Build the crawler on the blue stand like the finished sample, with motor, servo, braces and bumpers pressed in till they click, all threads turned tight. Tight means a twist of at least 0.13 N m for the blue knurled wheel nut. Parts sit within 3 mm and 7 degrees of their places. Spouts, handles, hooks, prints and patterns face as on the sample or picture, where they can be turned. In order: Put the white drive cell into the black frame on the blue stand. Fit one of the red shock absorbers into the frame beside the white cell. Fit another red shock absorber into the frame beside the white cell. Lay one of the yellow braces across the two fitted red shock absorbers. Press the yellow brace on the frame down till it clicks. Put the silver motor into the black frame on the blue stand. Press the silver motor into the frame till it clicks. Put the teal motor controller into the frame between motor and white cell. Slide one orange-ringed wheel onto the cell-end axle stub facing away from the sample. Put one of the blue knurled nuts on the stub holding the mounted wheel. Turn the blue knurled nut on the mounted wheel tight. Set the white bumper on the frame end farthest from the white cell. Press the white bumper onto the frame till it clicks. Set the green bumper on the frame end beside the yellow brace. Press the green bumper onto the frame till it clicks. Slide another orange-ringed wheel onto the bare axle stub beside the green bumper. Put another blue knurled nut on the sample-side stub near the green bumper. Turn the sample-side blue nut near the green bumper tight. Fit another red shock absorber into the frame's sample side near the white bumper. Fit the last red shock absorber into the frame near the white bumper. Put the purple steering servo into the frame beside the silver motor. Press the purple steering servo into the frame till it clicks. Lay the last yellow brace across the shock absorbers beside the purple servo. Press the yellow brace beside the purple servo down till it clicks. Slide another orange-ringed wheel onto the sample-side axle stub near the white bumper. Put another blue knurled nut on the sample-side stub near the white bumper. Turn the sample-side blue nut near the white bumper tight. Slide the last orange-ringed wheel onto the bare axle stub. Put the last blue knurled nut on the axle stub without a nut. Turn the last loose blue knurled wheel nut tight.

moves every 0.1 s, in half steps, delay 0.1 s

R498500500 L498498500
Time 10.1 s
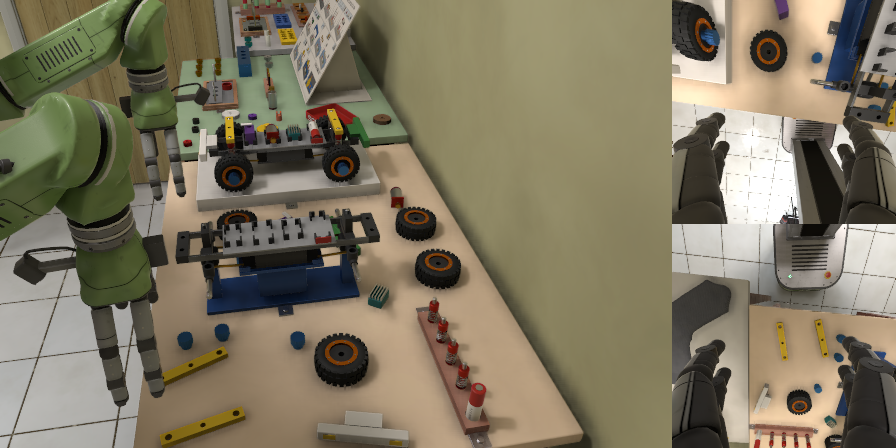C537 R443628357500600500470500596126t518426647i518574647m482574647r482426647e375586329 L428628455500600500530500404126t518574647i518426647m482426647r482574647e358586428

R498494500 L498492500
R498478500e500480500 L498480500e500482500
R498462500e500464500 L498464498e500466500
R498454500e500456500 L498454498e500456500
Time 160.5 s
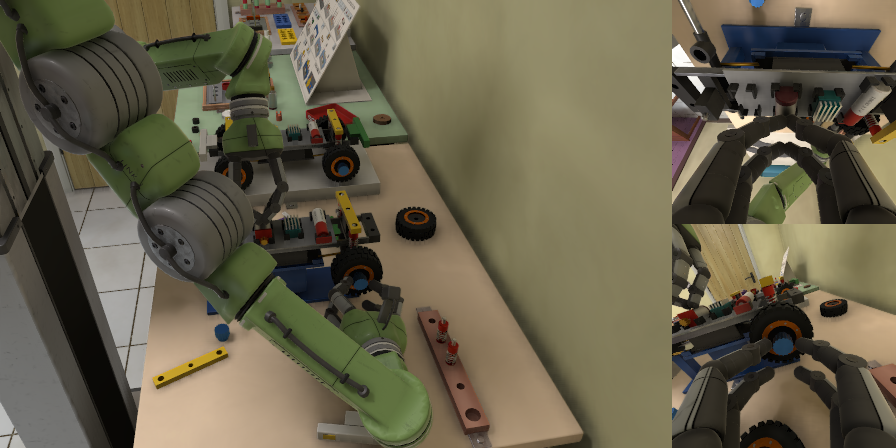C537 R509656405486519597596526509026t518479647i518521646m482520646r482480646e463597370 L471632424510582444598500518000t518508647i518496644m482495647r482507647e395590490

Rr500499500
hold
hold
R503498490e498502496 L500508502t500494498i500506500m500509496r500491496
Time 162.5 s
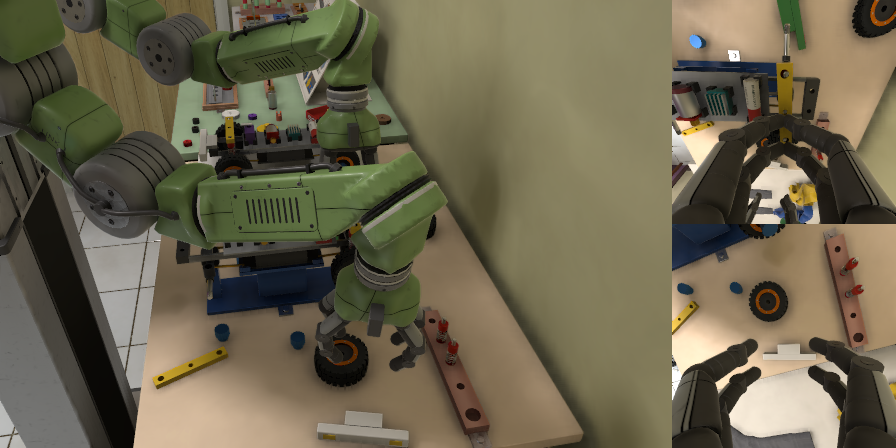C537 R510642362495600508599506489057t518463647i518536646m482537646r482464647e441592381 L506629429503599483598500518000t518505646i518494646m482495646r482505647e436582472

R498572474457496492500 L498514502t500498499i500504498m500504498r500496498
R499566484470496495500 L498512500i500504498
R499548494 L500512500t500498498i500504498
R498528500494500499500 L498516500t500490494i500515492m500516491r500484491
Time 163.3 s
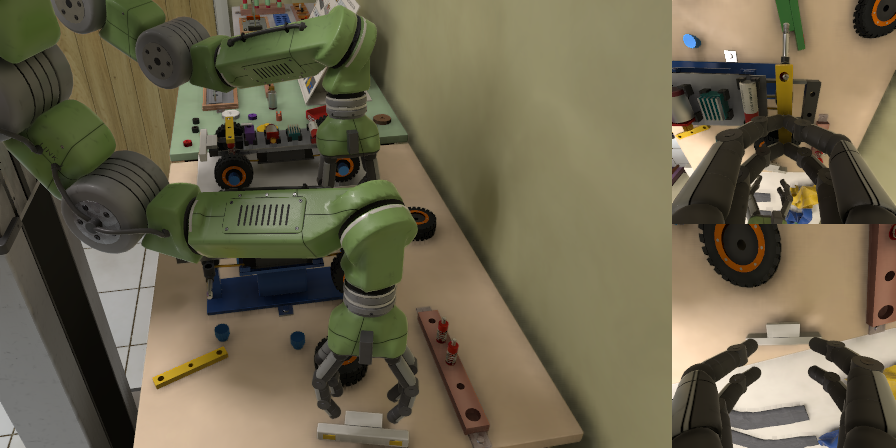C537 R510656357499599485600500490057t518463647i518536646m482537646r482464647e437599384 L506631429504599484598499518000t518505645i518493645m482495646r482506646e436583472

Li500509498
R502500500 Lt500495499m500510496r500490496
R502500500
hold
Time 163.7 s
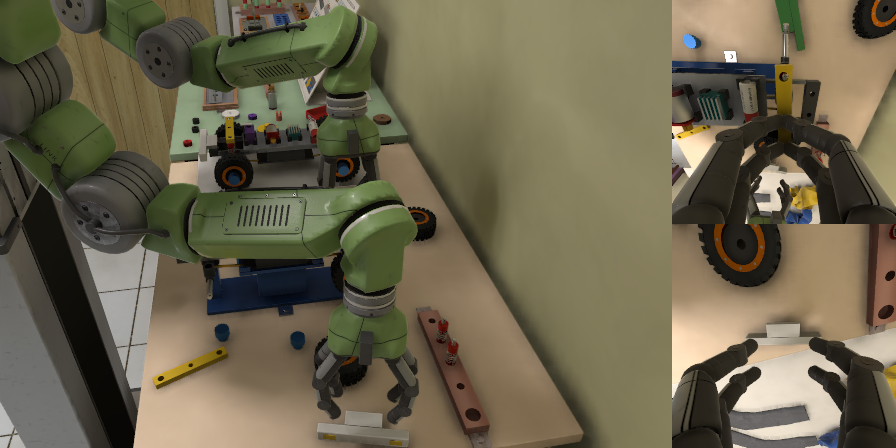C537 R510656357499599485600500490057t518463647i518536646m482537646r482464647e437599384 L507631429504599484598499518000t518504645i518493645m482495647r482506647e436583472

hold
R502504500
R500510500
R500524498
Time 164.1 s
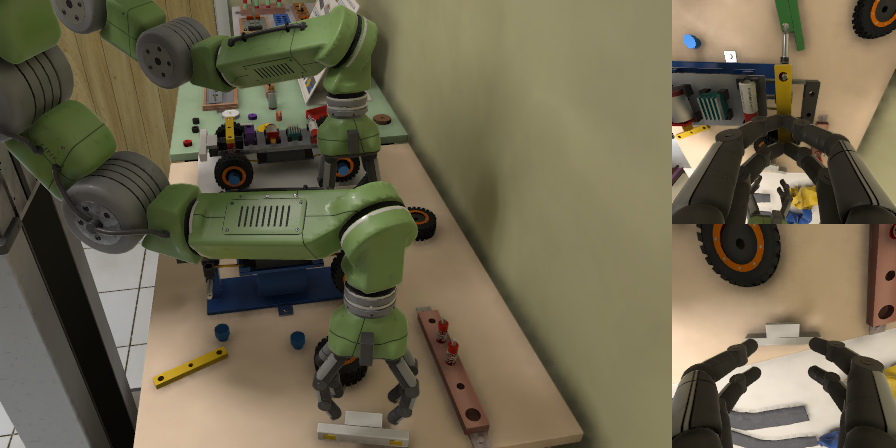C537 R510657357499599485600500490057t518463647i518536646m482537646r482464647e437599384 L507631429504599484598499518000t518504645i518493645m482495647r482506647e436583472

R500536496
R500540496
R500542498
R500536498
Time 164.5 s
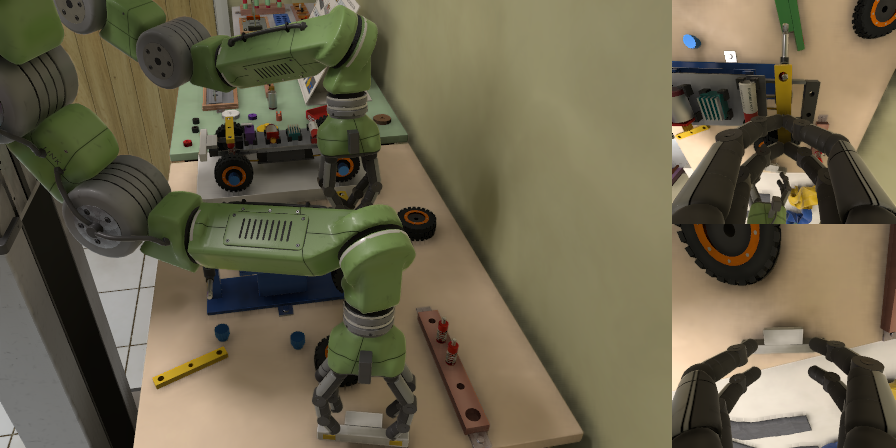C537 R510665356498599485600500490057t518463647i518536646m482537646r482464647e437600384 L507631429504599484598499518000t518504645i518493645m482495647r482506647e436583472

R502524498t500501500i500499500m500499500r500501500
R502512500t500507500i500493500m500494500r500507500
R502506500t500512500i500488500m500488500r500512500
Rt500512500i500488500r500512500
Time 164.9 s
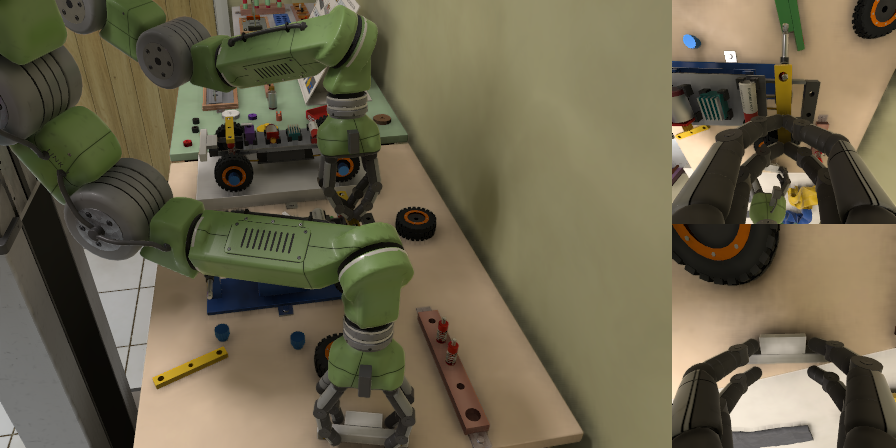C537 R510669356498599485600500490047t518469647i518532647m482532646r482469647e437601384 L507631429504599484598499518000t518504645i518493645m482495647r482506647e436583472

Rt500501500i500498500m500499500r500502500
Rt500510497i500484496m500490497r500511497
Rt500518493i500472490m500479492r500521491
Rt500524491i500466486m500472489r500528488
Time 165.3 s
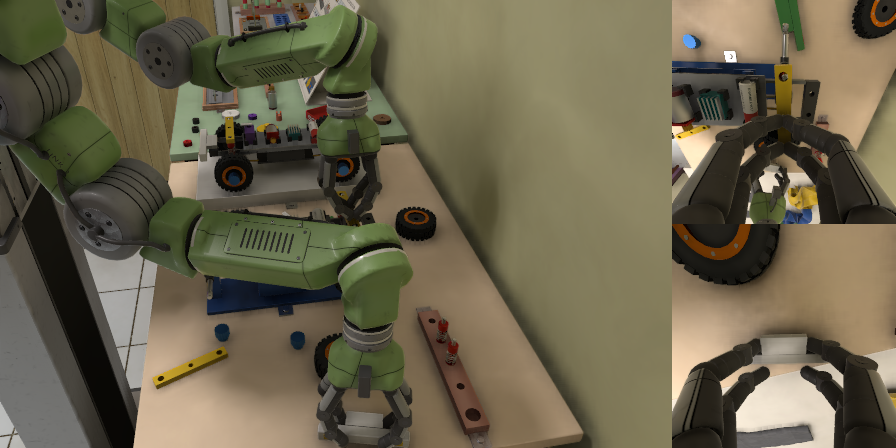C537 R510669356498599485600500490045t518470647i518531647m482520644r482482644e437601384 L507631429504599484598499518000t518504645i518493645m482495647r482506647e436583472

Ri500467487m500480492r500520491
Rt500527491i500463486m500487495r500512495
Rm500492497r500508498
hold
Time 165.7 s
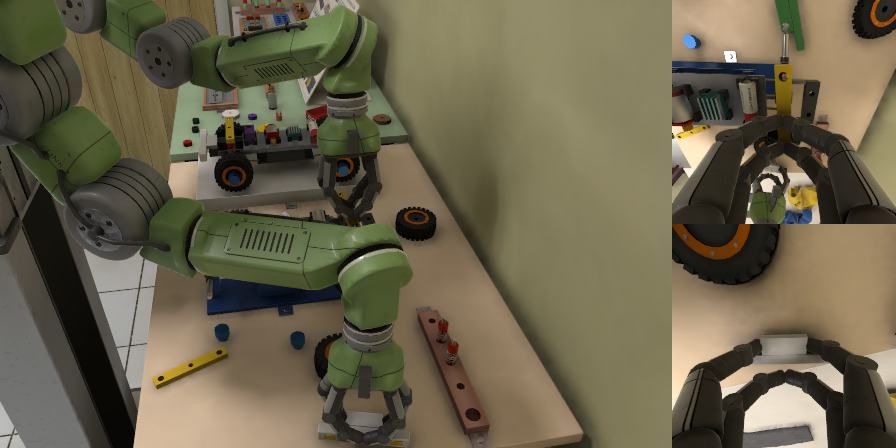C537 R510669356498599485600500490044t518471646i518530646m482506639r482495639e437601384 L507631429504599484598499518000t518504645i518493645m482495647r482506647e436583472

hold
hold
R502490502
R501478506
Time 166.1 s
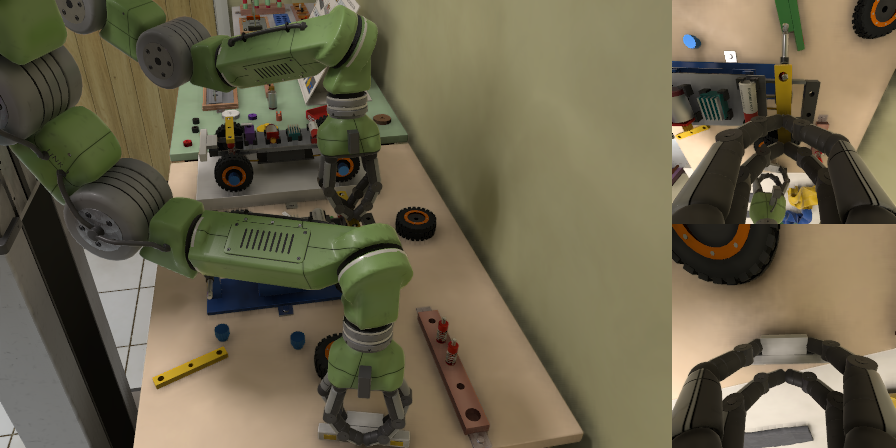C537 R510668356498599485600500490044t518471646i518530646m482507640r482495640e437601384 L507631429504599484598499518000t518504645i518493645m482495647r482506647e436583472

R505460516498498500500
R509450531498494502500
R517452554500482504500
R522464572499470506500
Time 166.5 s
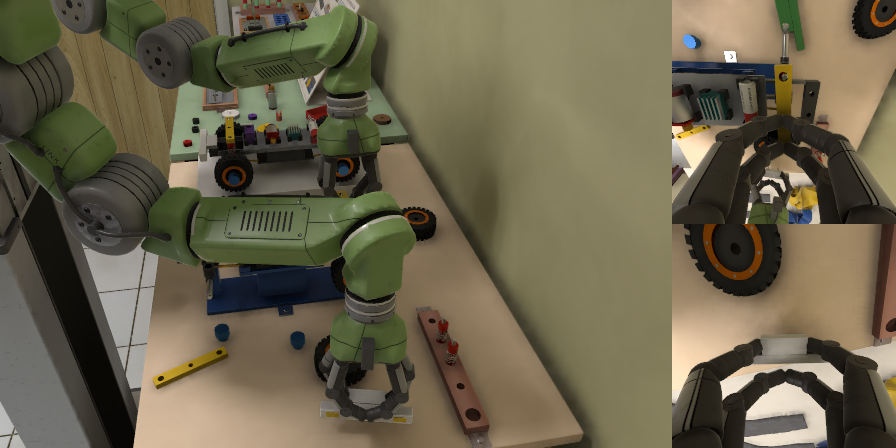C537 R512658364499599484600501499044t518471646i518530646m482507640r482495640e437599385 L507631429504599484598499518000t518504645i518493645m482495647r482506647e436583472

R521478580499460510500
R515490578499450512500
R498492568499444514500
R479492556499438514500
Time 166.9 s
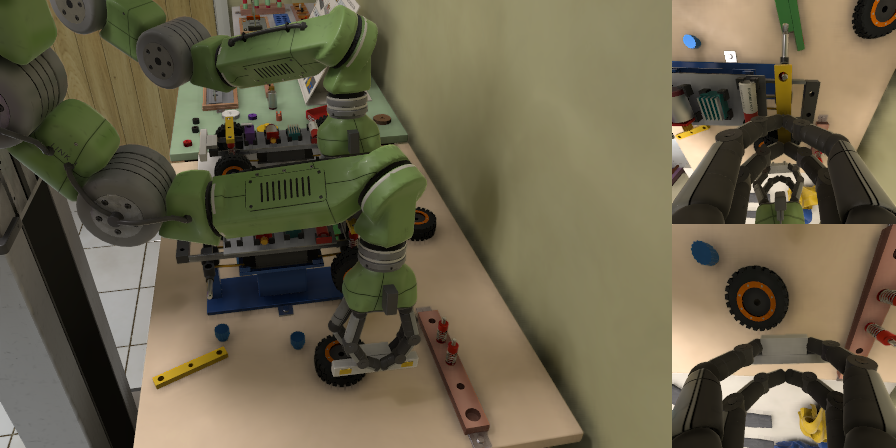C537 R514655378497598482595509531044t518471646i518531646m482507640r482495640e439598387 L507631429504599484598499518000t518504645i518493645m482495647r482506647e436583472

R462492541501434516500
R453490530501432516500
R448490520500430518500
R447492513500428520500
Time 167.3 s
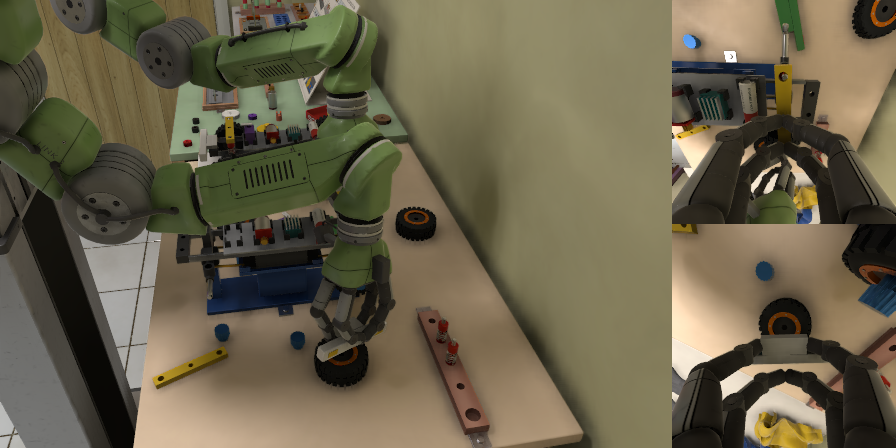C537 R504653385496598479566518572044t518471646i518531646m482507640r482495640e431598387 L507631429504599484598499518000t518504645i518493645m482495647r482506647e436583472

R445492509502426520500e458506494
R445492505502424520500e457508492 Le496510504
R444492501502424522500
R444490501504426522500
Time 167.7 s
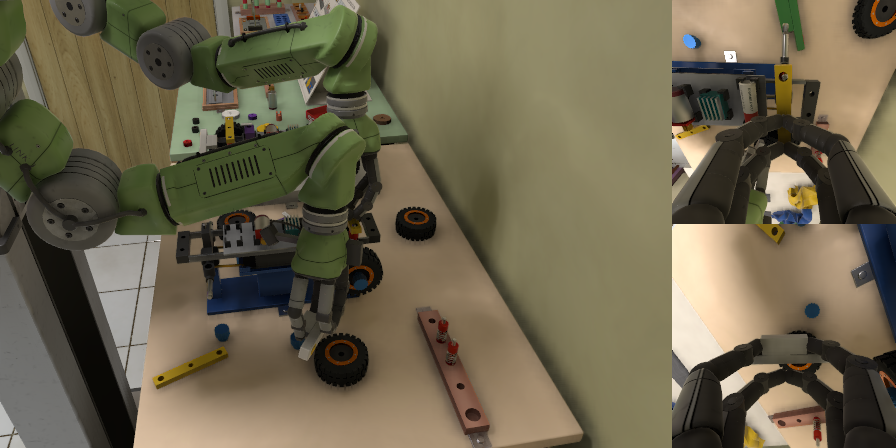C537 R492651386494597477515523596044t518471646i518531646m482507640r482495640e421599386 L507631429504599484598499518000t518504645i518493645m482495647r482506647e436583472

R444492499504424522500
R446492497504424520500
R444492497506426521500
R444492497508426523500
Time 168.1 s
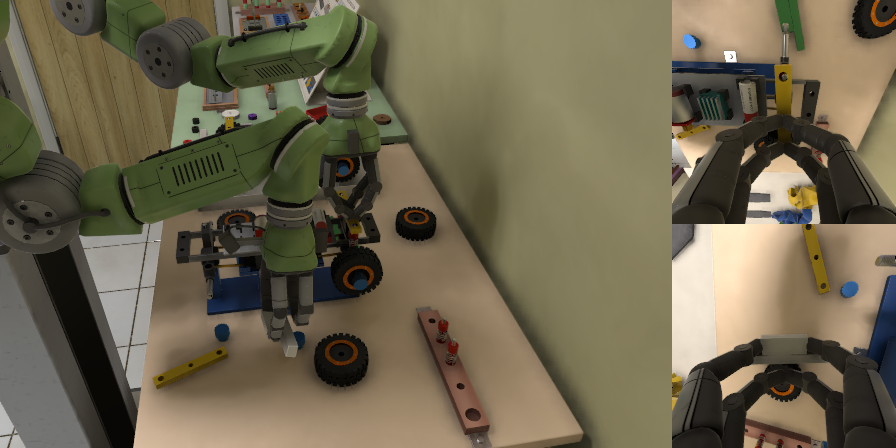C537 R479649386492597477458518589044t518471646i518531646m482507640r482495640e411598383 L507631429504599484598499518000t518504645i518493645m482495647r482506647e436583472

R444492499508424523500
R444492497508424521500
R444492497510426519500
R446492497510426519500
